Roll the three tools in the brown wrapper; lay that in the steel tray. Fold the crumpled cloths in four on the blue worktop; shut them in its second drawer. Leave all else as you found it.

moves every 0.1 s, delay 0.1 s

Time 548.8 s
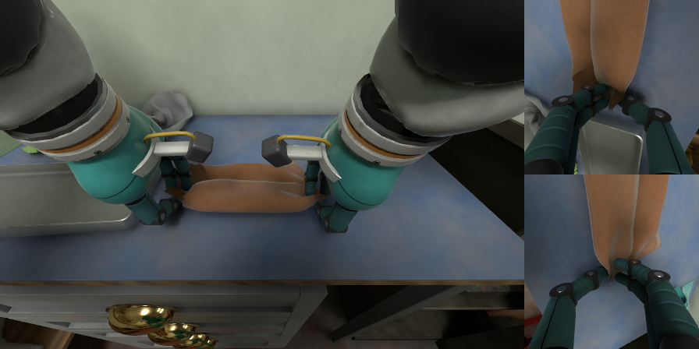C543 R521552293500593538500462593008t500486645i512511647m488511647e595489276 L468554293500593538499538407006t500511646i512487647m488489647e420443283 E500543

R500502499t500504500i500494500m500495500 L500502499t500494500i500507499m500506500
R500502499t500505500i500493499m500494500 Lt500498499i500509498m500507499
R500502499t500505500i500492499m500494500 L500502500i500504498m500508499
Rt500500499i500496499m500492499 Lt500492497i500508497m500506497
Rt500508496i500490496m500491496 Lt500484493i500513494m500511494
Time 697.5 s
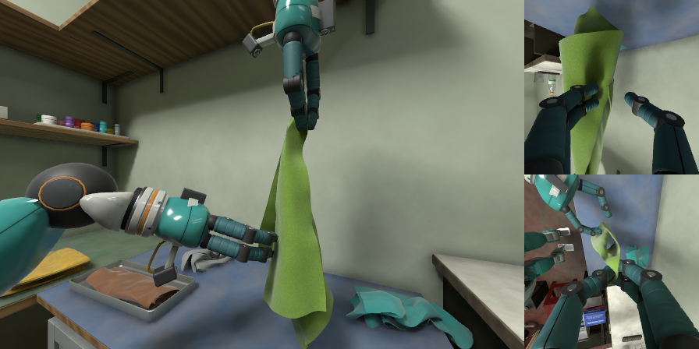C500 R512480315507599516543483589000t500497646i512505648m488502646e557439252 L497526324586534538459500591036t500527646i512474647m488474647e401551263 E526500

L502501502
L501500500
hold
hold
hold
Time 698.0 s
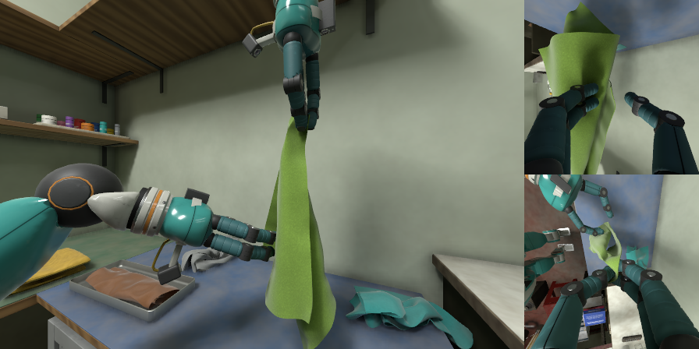C500 R512480315507599516543483589000t500497646i512505648m488502646e557439252 L497526325586534538459500591036t500527646i512474647m488474647e402551264 E526500

hold
hold
hold
hold
hold
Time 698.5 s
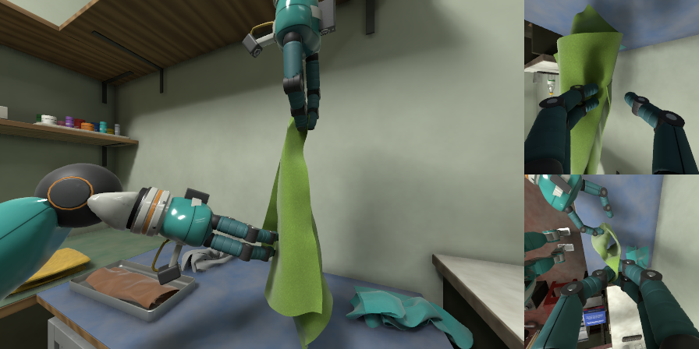C500 R512480315507599516543483589000t500497646i512505648m488502646e557439252 L497526325586534538459500591036t500527646i512474647m488474647e402551264 E526500

hold
hold
hold
hold
hold
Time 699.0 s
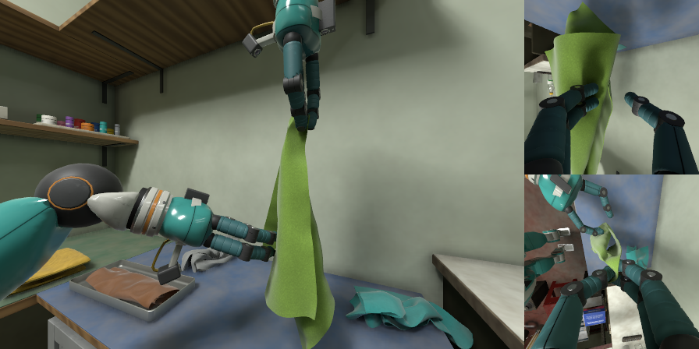C500 R512480315507599516543483589000t500497646i512505648m488502646e557439252 L497526325586534538459500591036t500527646i512474647m488474647e402551264 E526500

hold
hold
hold
hold
hold
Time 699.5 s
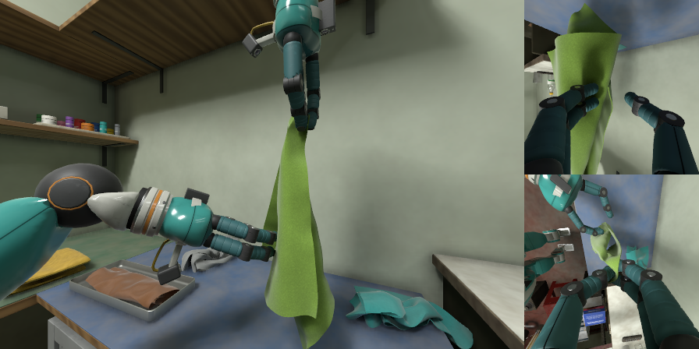C500 R512480315507599516543483589000t500497646i512505648m488502646e557439252 L497526325586534538459500591036t500527646i512474647m488474647e402551264 E526500

hold
hold
hold
hold
hold
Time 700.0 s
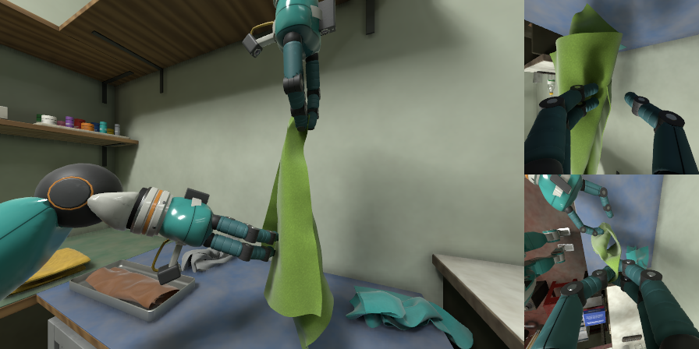C500 R512480315507599516543483589000t500497646i512505648m488502646e557439252 L497526325586534538459500591036t500527646i512474647m488474647e402551264 E526500

hold
hold
hold
hold
hold
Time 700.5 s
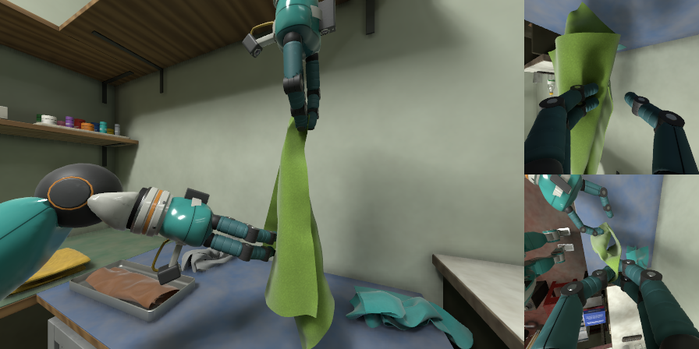C500 R512480315507599516543483589000t500497646i512505648m488502646e557439252 L497526325586534538459500591036t500527646i512474647m488474647e402551264 E526500

hold
hold
hold
hold
hold
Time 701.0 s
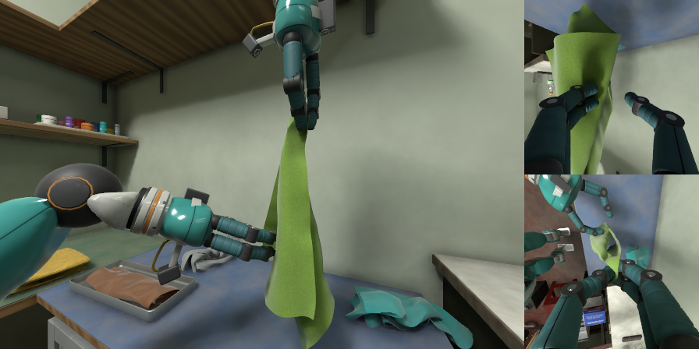C500 R512480315507599516543483589000t500497646i512505648m488502646e557439252 L497526325586534538459500591036t500527646i512474647m488474647e402551264 E526500

hold
hold
hold
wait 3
L501500501t500497500i500504500m500504500
L502500501t500489500i500511500m500506500
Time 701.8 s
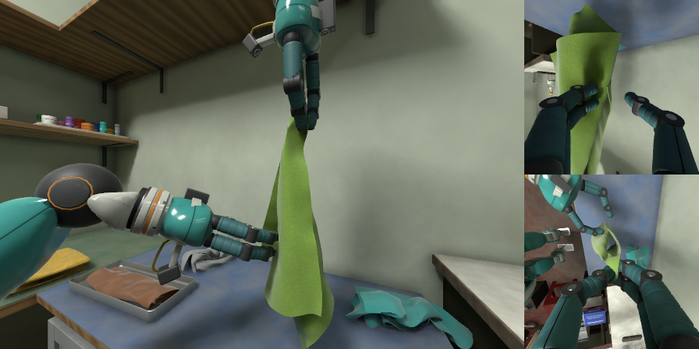C500 R512480315507599516543483589000t500497646i512505648m488502646e557439252 L497526325586534538459500591036t500527646i512474647m488474647e402551264 E526500

L503501501t500494500i500506500m500506500
L503501501t500494499i500507499m500506499
L502500502t500496500m500506500
L502500502t500494498i500505498m500504498
L502501501t500498500i500502500m500503500
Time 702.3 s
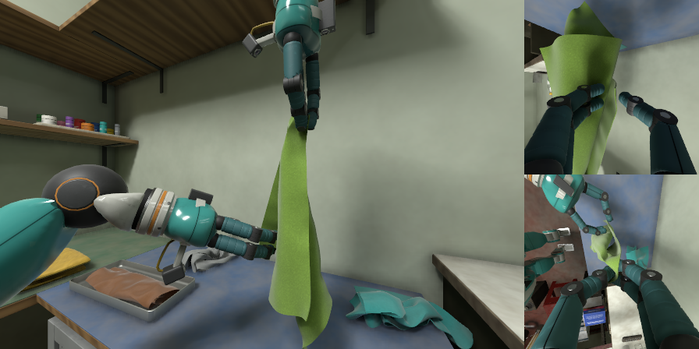C500 R512480315507599516543483589000t500497646i512505648m488502646e557439252 L499526325586534538459500591017t500517646i512484646m488483647e403551265 E526500

L502501501t500495498i500504499m500504499
L503500501t500501501i500500501m500501501
L503500501
hold
hold
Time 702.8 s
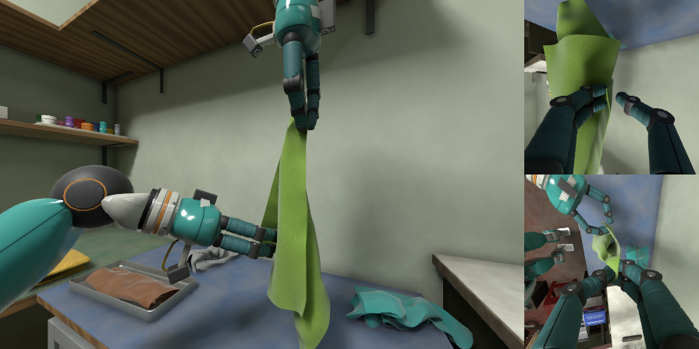C500 R512480315507599516543483589000t500497646i512505648m488502646e557439252 L500527326586534538459500591013t500515645i512485647m488485647e404551266 E526500

hold
hold
hold
hold
hold
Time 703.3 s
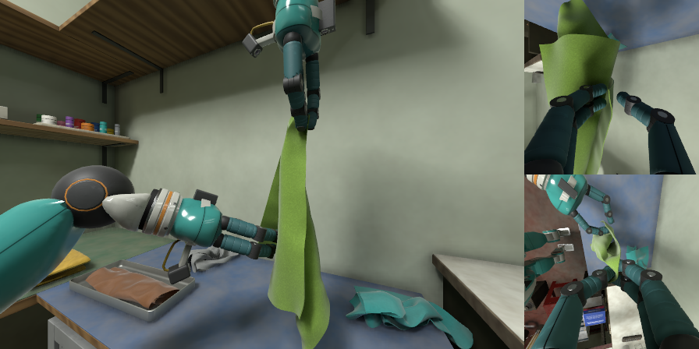C500 R512480315507599516543483589000t500497646i512505648m488502646e557439252 L500527326586534538459500591014t500516646i512485647m488485647e404551266 E526500

hold
hold
hold
hold
hold
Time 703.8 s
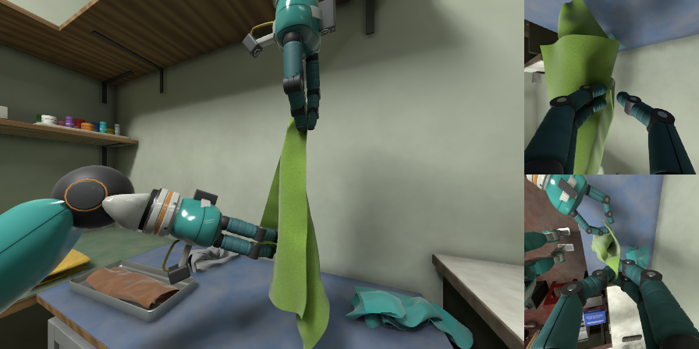C500 R512480315507599516543483589000t500497646i512505648m488502646e557439252 L500527326586534538459500591014t500516646i512485647m488485647e404551265 E526500

hold
hold
hold
hold
hold
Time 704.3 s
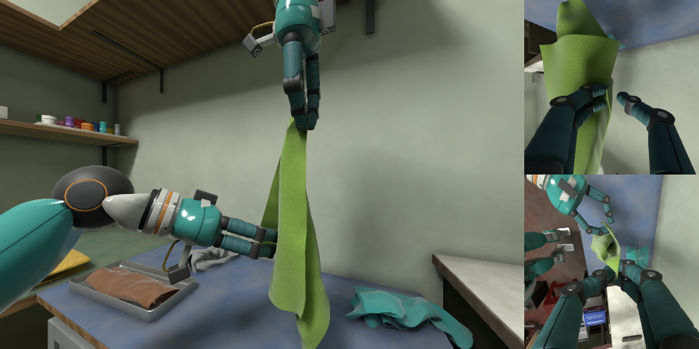C500 R512480315507599516543483589000t500497646i512505648m488502646e557439252 L500527326586534538459500591014t500516646i512485647m488485647e404551265 E526500

hold
hold
hold
hold
hold
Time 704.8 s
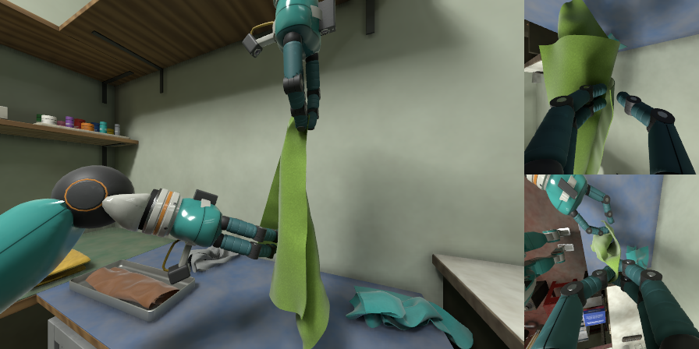C500 R512480315507599516543483589000t500497646i512505648m488502646e557439252 L500527326586534538459500591014t500516646i512485647m488485647e404551265 E526500

hold
Lt500496500i500504500m500504500
Lt500495500i500505500m500505500
Lt500495500i500506500m500506500
Lt500495500i500506500m500506500
Lt500495500i500506500m500506500
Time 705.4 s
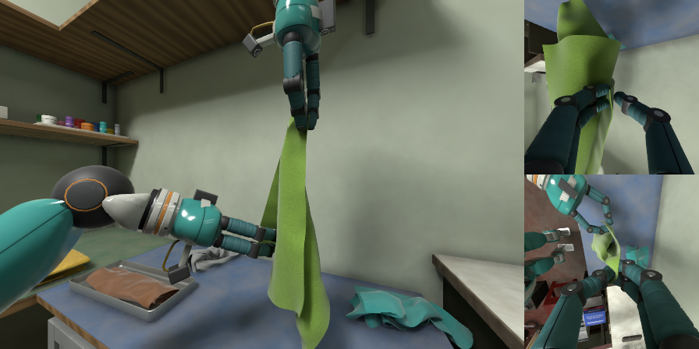C500 R512480315507599516543483589000t500497646i512505648m488502646e557439252 L500527326586534538459500591004t500511646i512490647m488490647e404551265 E526500

Lt500495500i500506500m500506500
Lt500495500i500506500m500506500
Lt500494499i500506499m500506499
Lt500494498i500505498m500505498
Lt500485493i500512494m500512494
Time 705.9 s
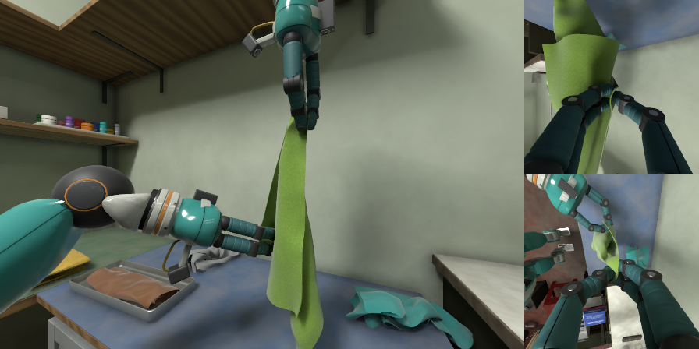C500 R512480315507599516543483589000t500497646i512505648m488502646e557439252 L500527326586534538459500591000t500508647i512495648m488495648e404551265 E526500

Lt500478488i500518491m500518491
Lt500476486i500520490m500520490
hold
Li500519490m500519490
hold
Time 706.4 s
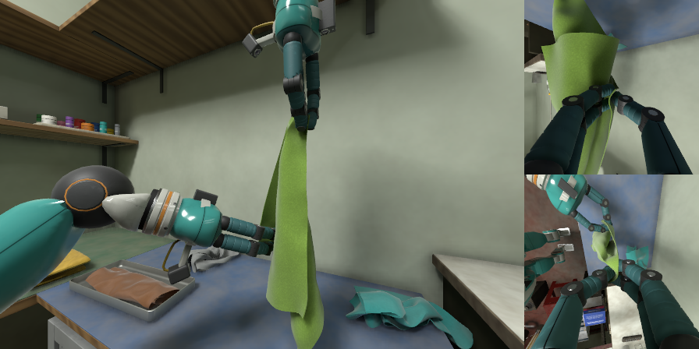C500 R512480315507599516543483589000t500497646i512505648m488502646e557439252 L500527326586534538459500591000t500506646i512496647m488496647e404551265 E526500

hold
hold
hold
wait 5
R502501501501497500500 L498498499498499502500
R504502502501494500500 L496494497496499504500
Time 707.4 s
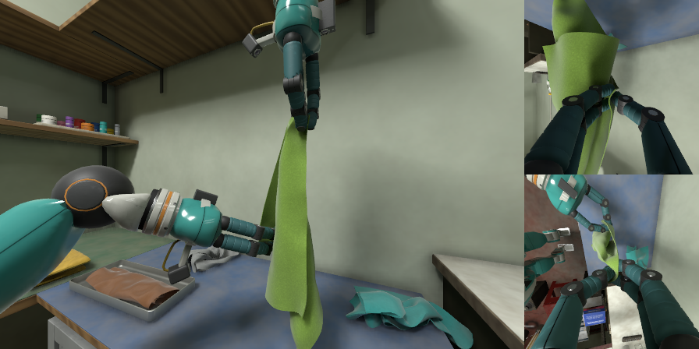C500 R512480315507599516543483589000t500497646i512505648m488502646e557439252 L500527326586534538459500591000t500506646i512496647m488496647e404551265 E526500

R507502504501491500500 L494490495494500506500e500491516
R508503505501488500500 L492488493493501508500
R509504506502487500500 L491486492492500509500
R510504506502486500500 L491486492491500509500
R510503505502486500500 L491486492491500509500
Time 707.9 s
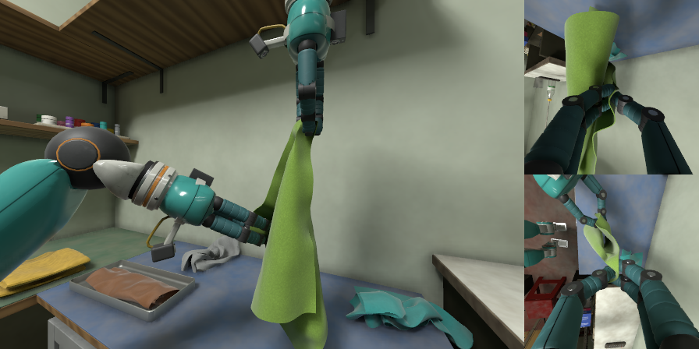C500 R516481317504598519527480594000t500497646i512505648m488502646e562441252 L496522323581548534458505591000t500506646i512496647m488496647e403545275 E526500

R509504505502486500500 L491487493491500510500
R509504506502487500500 L493487492491500509500
R509504506502487500500 L495488492491499508500
R508504506503486500500 L497489492491497507500
R507505506503486500500 L498490491490496505500e504480519
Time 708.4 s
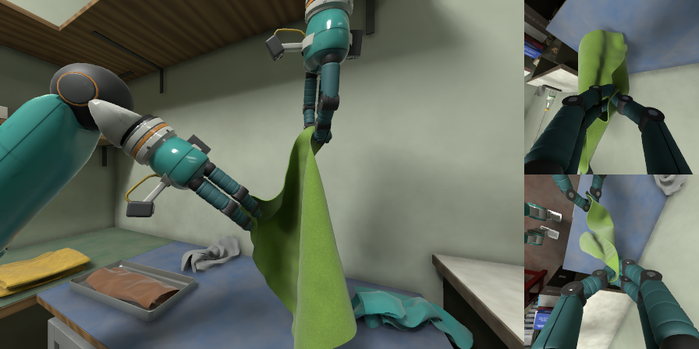C500 R520483321499597523502477597000t500497645i512505648m488502646e568445252 L492515318571566525456513589000t500506646i512497647m488496647e404533289 E526500

R506506506502487500500 L500490490489495504500e499476517
R505507506502487499500 L502491491489494504500e496473517
R504506506503486499500 L502490491490494503500e497472515
R504509507503486499500 L502492491489495503500e501478513
R503507507503487499500 L502491491489495503500e503477513
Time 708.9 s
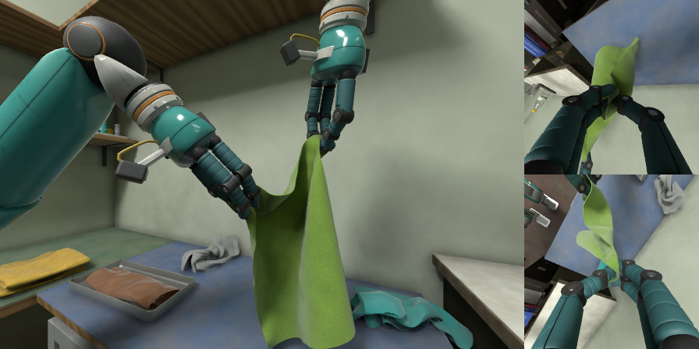C500 R523487324493596527477472593000t500497645i512505648m488502646e573449251 L492511313563575519446525580000t500505646i512497647m488497647e404520298 E526500

R503507506503487499500 L503491491489494504500e500474512
R503507506503486500500 L502491491489494504500e498472511
R504506506503486500500 L502490491490495503500e498473509
R504508507503487499500 L502492491489495503500e503481508
R502506507503487498500 L502491491489494503500e508485508
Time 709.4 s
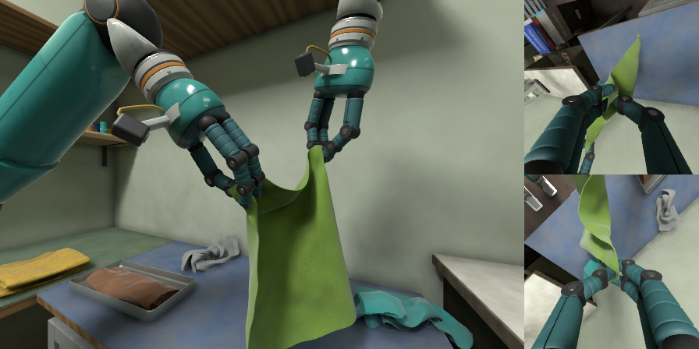C500 R525491328486594530452467581000t500497645i512505648m488502646e576454252 L493506307555583508435537567000t500505646i512497647m488497647e404504305 E526500

R500505506503487498500 L503491490489494504500e507482508
R499505505502487497500 L505492489490495504500e505478507
R499505504503487496500 L507492488491496506500e511478509
R498505504503487496500 L509493487492496508500e517475510
R498506504502487497500 L513493486493497509500e520472511
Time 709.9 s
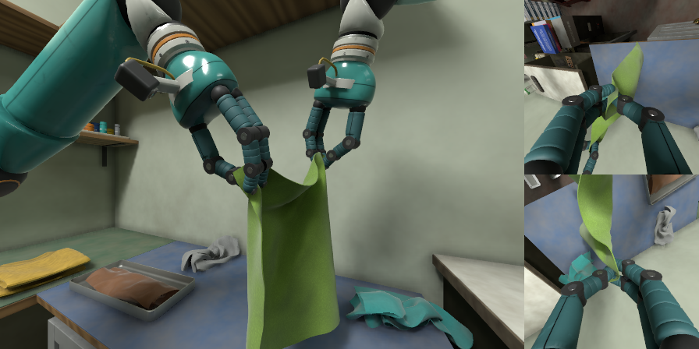C500 R525494331484594532432466565000t500497645i512505647m488502646e576456253 L495501301547588498425541552000t500505645i512497647m488497647e410493310 E526500

R498504504503487497500 L514492485493497510500e521469509
R498505504503487497500 L514494484493497510500e524471508
R498503504503487497500 L514493485494497509500e525477507
R499504504502490497500 L511496488494498507500e522485505
R499501503502493498500 L507496492496498505500e514488502
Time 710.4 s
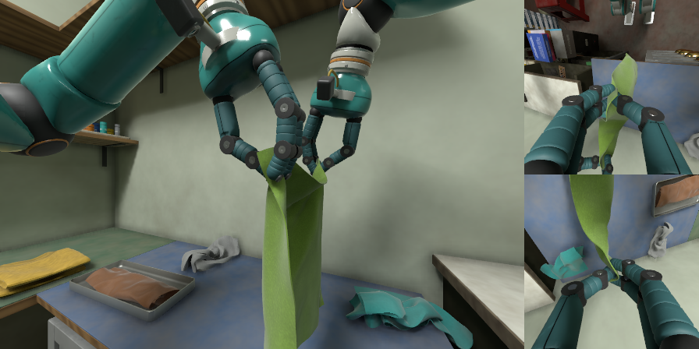C500 R524496333482593532417468545000t500497645i512505647m488502646e575459254 L502498293531594489416533543000t500505645i512497647m488497647e422480314 E526500

R499500501 L503498496e506492500
hold
hold
hold
hold
